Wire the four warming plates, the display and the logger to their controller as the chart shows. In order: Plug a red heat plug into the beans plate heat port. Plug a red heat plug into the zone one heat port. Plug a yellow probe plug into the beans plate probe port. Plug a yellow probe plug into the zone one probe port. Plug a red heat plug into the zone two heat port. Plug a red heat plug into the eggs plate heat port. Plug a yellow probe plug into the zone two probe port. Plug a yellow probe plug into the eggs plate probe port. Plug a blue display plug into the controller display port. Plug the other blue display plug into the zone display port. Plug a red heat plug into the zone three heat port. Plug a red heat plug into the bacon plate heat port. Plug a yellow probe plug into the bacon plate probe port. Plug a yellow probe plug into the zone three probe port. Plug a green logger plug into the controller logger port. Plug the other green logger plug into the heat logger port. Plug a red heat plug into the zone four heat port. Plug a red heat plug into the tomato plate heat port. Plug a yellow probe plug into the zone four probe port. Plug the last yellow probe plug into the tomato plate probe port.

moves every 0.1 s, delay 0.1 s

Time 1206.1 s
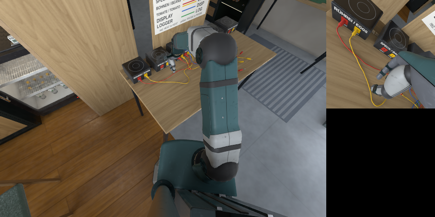C562 R512656402525592471457537582008t515530624i515563626m506543574e530555318 E507562

R475505467488469492500
R475505467488469493500
R476505466488469494500
R477504466488469495500
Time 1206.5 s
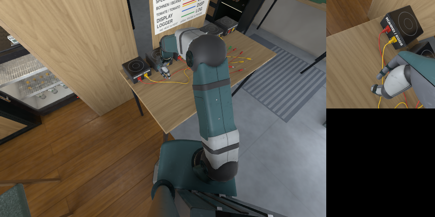C562 R503657387549583474431555547008t515530624i515563626m506543574e523555316 E507562

R477504467488470495500
R478504467487470496500
R479504467487469496500
R480504468487469497500
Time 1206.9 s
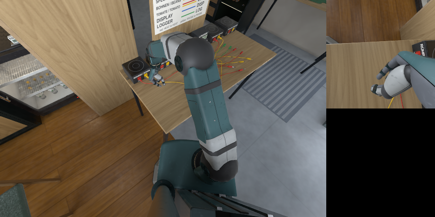C562 R495658375562577484423564507008t515530624i515563626m506543574e517556315 E507562

R480504468487470498500
R481504468487470498500
R481504468486470498500
R482503468486470499500
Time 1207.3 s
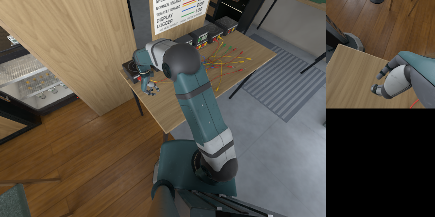C562 R486660361569573501434563460008t515530624i515563626m506543574e509558311 E507562

R483503469486470499500
R483503469485471499500
R483503469484472499500
R483503469484472499500
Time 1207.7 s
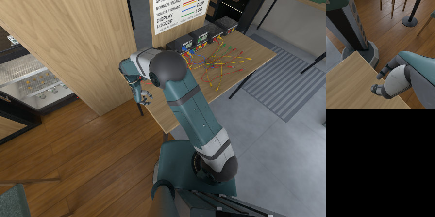C562 R477661347565574517462551423008t515530624i515563626m506543574e500560307 E507562

R483503470483472500500
R483503471482473499500
R483503471482474499500
R483503471482475499500
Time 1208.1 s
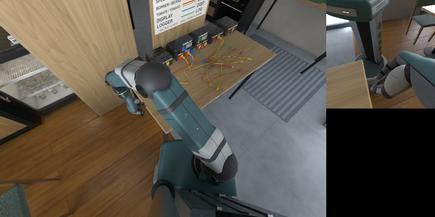C562 R467663331556579524506525403008t515530624i515563626m506543574e488565301 E507562

R484502473483477499500
R488502480486483499500
R492502487491489500500
R497501494495494500500
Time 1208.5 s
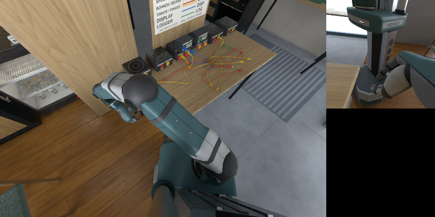C562 R461664321550584522534504406008t515530624i515563626m506543574e483569297 E507562

hold
hold
hold
hold
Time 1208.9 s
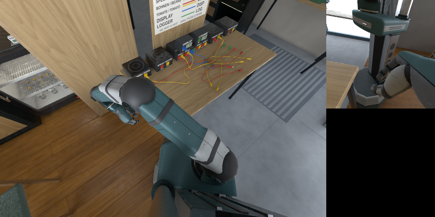C562 R460664320549585520539500408008t515530624i515563626m506543574e482570296 E507562

Rt500499501i499503501
Rt500490502i499513502
Rt500475502i499528501
Rt500467500i499533499
Rt501469497i501528496
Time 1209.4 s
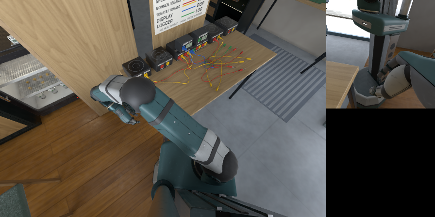C562 R460664320549585521539500408033t515515627i514583628m506543574e482570296 E507562

Rt500479496i501517496
hold
Rt500495499
hold
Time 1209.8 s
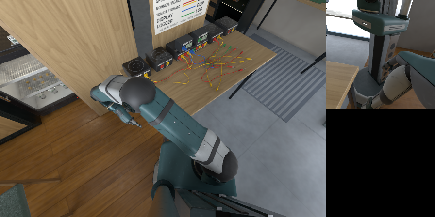C562 R460664320549585521539500408069t515490623i515603625m506543574e482570296 E507562

hold
B500500499
B499500493
B498500482
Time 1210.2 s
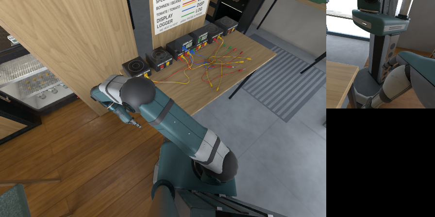C562 R460664320549585521539500408071t515488623i515604624m506543574e482570296 E507562

B498500470
R501500501 B497500459
B495500450
B494500442
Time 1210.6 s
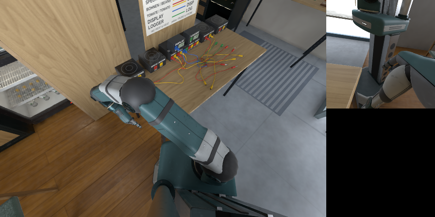C562 R460664320549585520539500408071t515488623i515604624m506543574e483570297 E507562

R501499500 B494500435
B494500429
R501500501 B494501425
B493501423
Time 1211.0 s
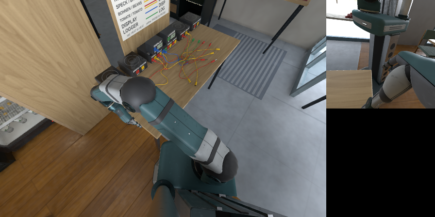C562 R460664320549585520539500408071t515488623i515604624m506543574e482570296 E507562

B493501423
B493501425
R500500500500500500500 B494501427
B494501432
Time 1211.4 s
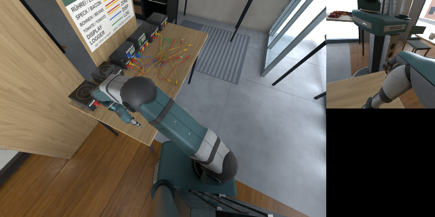C562 R460664320549585520539500408071t515488623i515604624m506543574e482570296 E507562

B494500438
B495500446
B496500455
B497500464
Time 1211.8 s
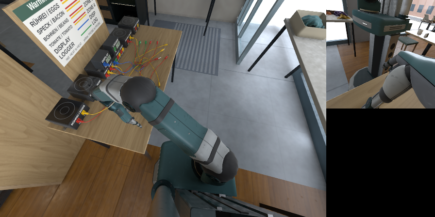C562 R460664320549585520539500408071t515488623i515604624m506543574e483570297 E507562

B498500475
R499500498 B499500486
B501500496
B505500501
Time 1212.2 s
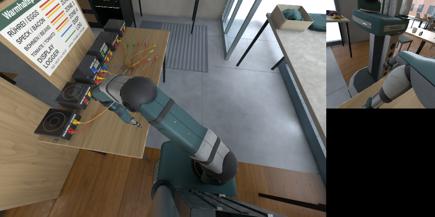C562 R460664320549585520539500408071t515488623i515604624m506543574e482570296 E507562

B511500502
B518500503
B524500503
B529500504
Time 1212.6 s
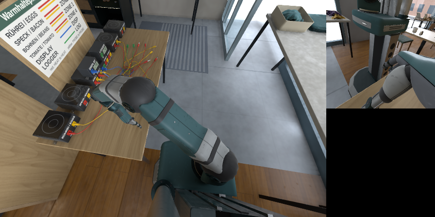C562 R460664320549585521539500408071t515488623i515604624m506543574e482570296 E507562

B535500505
B541501506
B546501506
B551500504
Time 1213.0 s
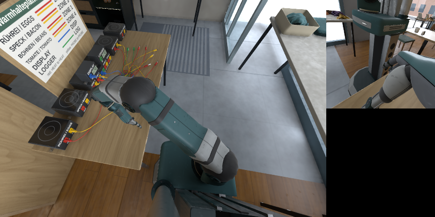C562 R460664320549585521539500408071t515488623i515604624m506543574e482570296 E507562

B554500504
B559501508
B562501509
B565501507
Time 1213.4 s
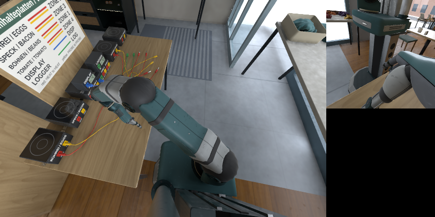C562 R460664320549585521539500408071t515488623i515604624m506543574e482570299 E507562

B568500507
B570501508
B570501509
B571501508
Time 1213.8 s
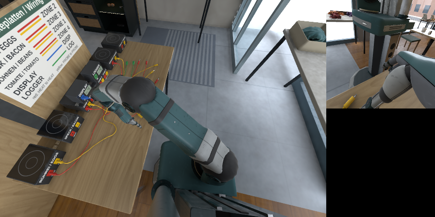C562 R460664320549585520539500408071t515488623i515604624m506543574e482570299 E507562

B572500508
B573501508
B572501510
B569501508
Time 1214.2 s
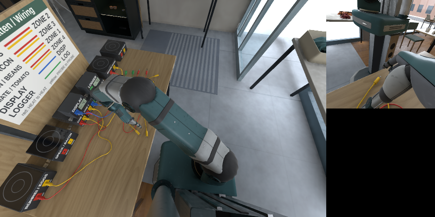C562 R460664320549585520539500408071t515488623i515604624m506543574e482570296 E507562

B568500507
B565500507
B563501509
B559501509
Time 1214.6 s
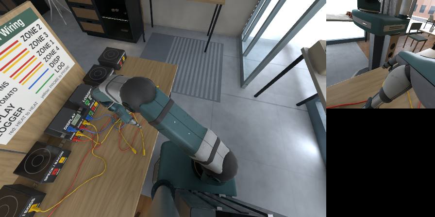C562 R460664320549585520539500408071t515488623i515604624m506543574e482570296 E507562

B555500506
B551500504
B547500506
B541500506
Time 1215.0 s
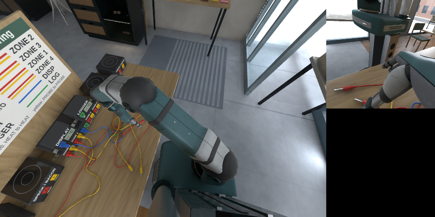C562 R460664320549585520539500408071t515488623i515604624m506543574e482570298 E507562

B536500505
B531500504
B524500504
B518500503
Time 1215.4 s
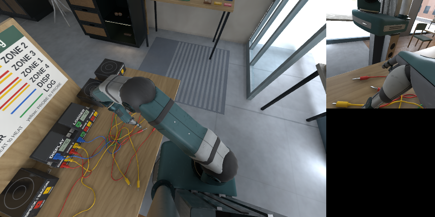C562 R460665320549585520539500408071t515488623i515604624m506543574e482570296 E507562

B513500502
hold
hold
hold
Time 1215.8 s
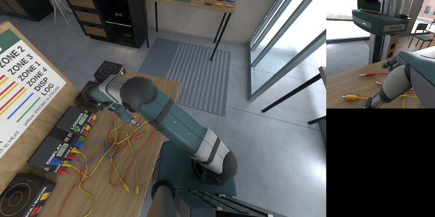C563 R460665320549585520539500408071t515488623i515604624m506543574e482570295 E507562

hold
hold
E503500
E518500
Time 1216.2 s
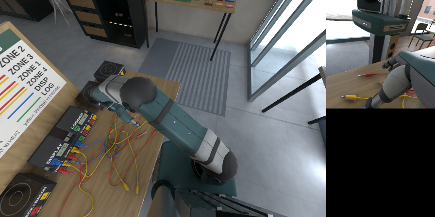C562 R460664320549585520539500408071t515488623i515604624m506543574e482570296 E507562

E546500
E579500
E610500
E632500
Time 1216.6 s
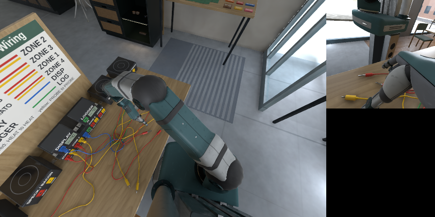C562 R475664325552585512523500403071t515488623i515604624m506543574e492570298 E516562

E643500
E641500
E628500
E603500
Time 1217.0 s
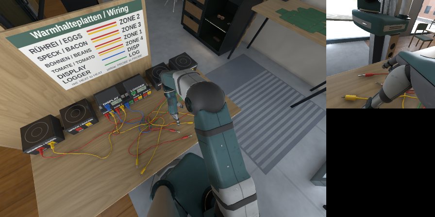C562 R531664322550585481465500406071t515488623i515604624m506543574e530570289 E550562

E570500
hold
hold
hold
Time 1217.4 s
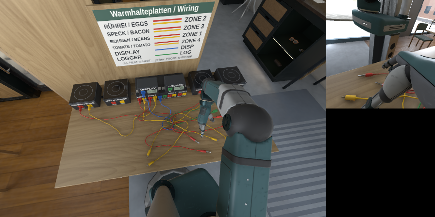C562 R561664303539585464433500426071t515488623i515604624m506543574e549570274 E572562

hold
hold
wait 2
R491503499500498500500t500512501i500487501
R480506498500495500500
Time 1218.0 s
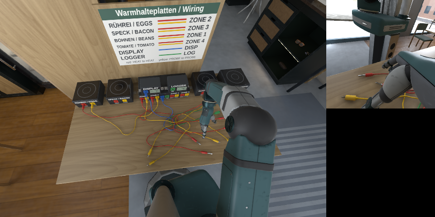C562 R562664303539585464432500427071t515488623i515604624m506543574e549570273 E573562

R468509497500491500500t500513500i500488499
R460513496500489500500t500510496i500489488
R460520496500489500500t500511490i501487483
R466526496500490501500t500512484i501490485
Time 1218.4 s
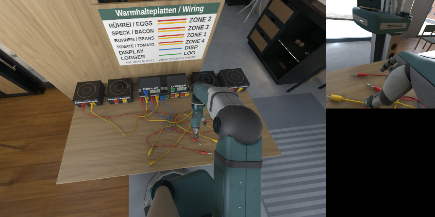C562 R549669302543585469442500419047t515503623i515587623m506543574e540570274 E573562

R478531497500493501500t500510486i501491492
R488532499501496500500t501511491i501490498
R496527500t501510497i501495500
R500519500t501505499i501495500
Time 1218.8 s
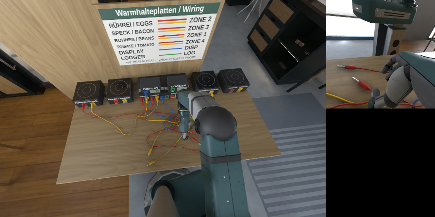C562 R537683301547585474451500413023t516519607i517571608m506543574e531579278 E573562

R502510500500500501500i500497500
Ri500497500
Rt500501500
Rt500504500
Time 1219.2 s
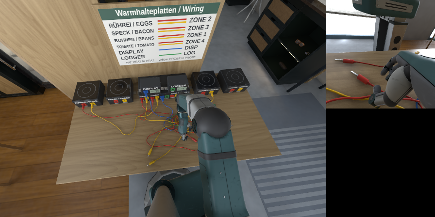C562 R537687301546585474451500413018t517523606i517567608m506543574e531581279 E573562

R501500499t500502499i500497499
R507502495500502500500t500503500i500499500
R513504491500504500500t501504499i501496499m500500499
R519507489500505500500t501501500i500501500m499500500
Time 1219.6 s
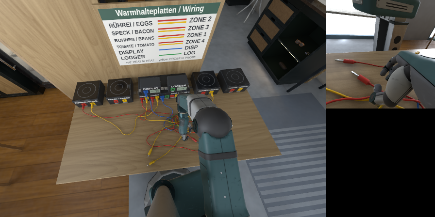C562 R540688299546585473450500414014t517526606i517566608m506543574e533581279 E573562

R520509488500506500500m500500501
R514512492m500500501
R507513496500502500500
R503514498
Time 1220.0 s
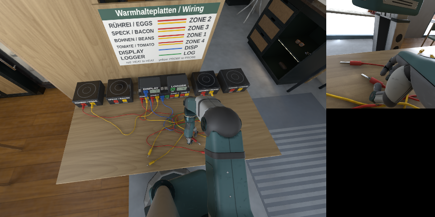C562 R546692295544585470444500417013t518527606i518566607m506543575e538582280 E573562

R501512499
R500507499
Rt499501500
Rt499505501i500496501
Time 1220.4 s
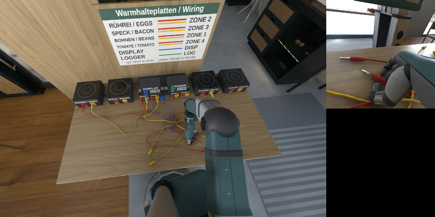C562 R547696295544585470443500418013t519526606i518566607m506543575e538584280 E573562

Rt499505500
R500503500
Rt498503500i500496501
Rt499502500i500496500
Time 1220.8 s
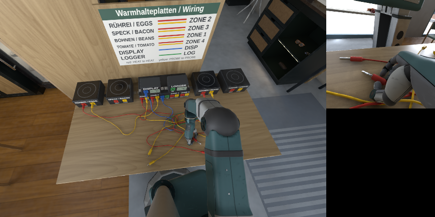C562 R547696295544585470443500418008t519530606i518563607m506543575e539584280 E573562

Rt498497500i500495500
Rt499497500i501495500
hold
Ri500496501
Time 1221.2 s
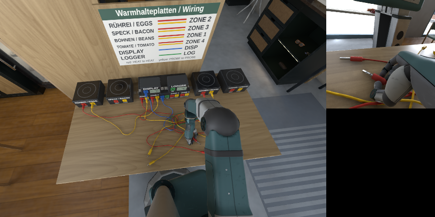C562 R547696295544585470444500417006t519530606i519558607m506543574e539584281 E573562

Rt499502500i500498500
Rt500509497i501492496m500500497
Rt501517493i503486492
Rt501518491i503484490m500500497
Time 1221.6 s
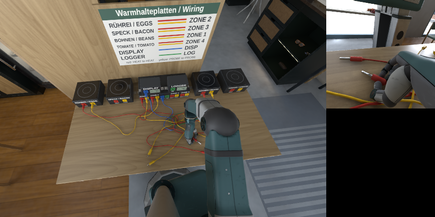C562 R547696295544585470444500417003t519532605i519556607m506543573e538584280 E573562

Rt501517491m500500497
Rt501517491m500500497
Rm500500497
Rm500500497
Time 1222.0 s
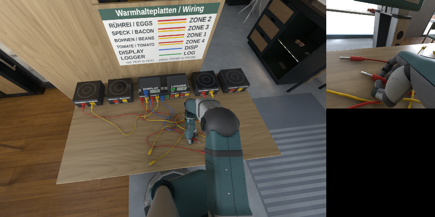C562 R547696295543585470443500418001t519534606i519557607m506544570e539584280 E573562

hold
Ri503483489m500500497
R500498499
R500489499m500500497
R498481501501502497500t501515492i503484490m500501498
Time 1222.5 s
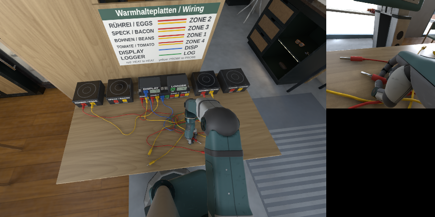C562 R547695295543585470443500418001t518534606i519557608m506544565e539583279 E573562

R496477504503506493500t501510495i502487493m500501498
R494479507506510488500t501506497i502491496m500501498
R492483511508516482500t501507496i501490494
R491485514510521479500t501509495i500488493
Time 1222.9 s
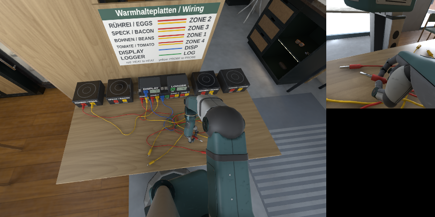C562 R546686297550581470437510423002t518534606i521557608m506545563e537577277 E573562

R491486516511523479500t502511493i501487491
R491485516511525480500t502513493i503486491
R492485515511526481500t502512493
R492486516511527482500t502513493
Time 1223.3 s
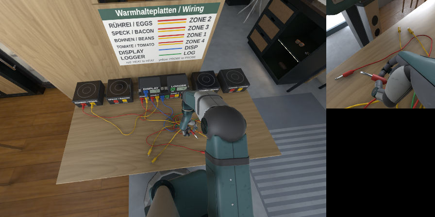C562 R542679303562569462423543452002t518534606i519556608m506545562e535573275 E573562

R493487516511527484500t502515492i504484490
R494489515511528485500t502516490i504483488m500500501
R494491515511529486500t502515491i504484489
R494495515510529487500
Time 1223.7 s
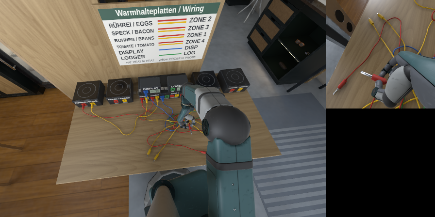C562 R538673310558560445428569499002t518534606i518556608m506545562e534568272 E573562

R494497516510530488500t502516490i504483488
R495499515510530489500
R495499514510530490500
R495499514511531491500
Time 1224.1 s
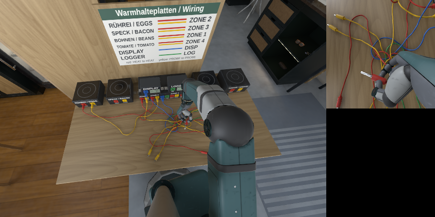C562 R534672317540560430450578539002t518534606i518556608m506545563e535567272 E573562

R495499514511532492500
R496499513510532493500
R496499513510531495500
R495499513510532496500
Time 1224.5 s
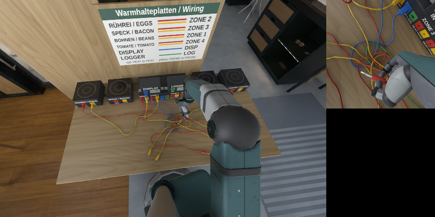C562 R531672322515567427481575564002t518534606i518556608m506545563e536564270 E573562

R494498512510532497500
R494498512510532498500
R495499512510532499500
R495499511510533500500
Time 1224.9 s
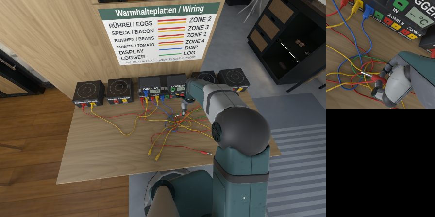C562 R528671328485577438520564574001t518534606i518556608m506545563e536560267 E573562

R494499511510533501500
R494499510510532503500
R494499510510532504500
R493499510510532505500
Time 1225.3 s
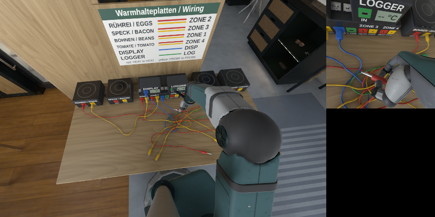C562 R524671335456584468557554562001t518534606i518556608m506545563e536555263 E573562

R493499511510532507500
R493500510509531508500
R493501510509531509500
R492501511510531511500
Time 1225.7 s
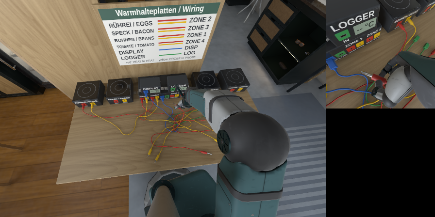C562 R520671340442581501575553540001t518534606i518556608m506545563e535553261 E573562

R492502511509529512500t502514492i504484489
R493508511508525511500t502516491i504483488
R494518513506518509500t502514492i504484489
R496525513503511506500t502515492
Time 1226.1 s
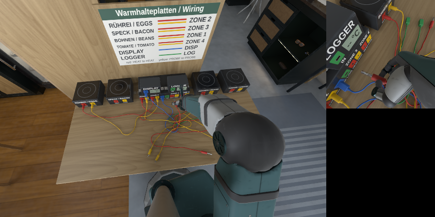C562 R517672347437568538577563514002t518534606i518556608m506545563e533554262 E573562

R498528512502506503500t501513493i503485490
R499526510t501511494i503486491m500500499
R499521508t501513493i503485490
R500514505500500500500t501512493
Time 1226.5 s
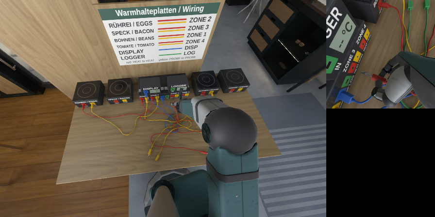C562 R515685353438563547574567508002t518534606i519557608m506545562e531565270 E573562

Rt501508496i502489493
Rt500506497i501491494
hold
R500500500
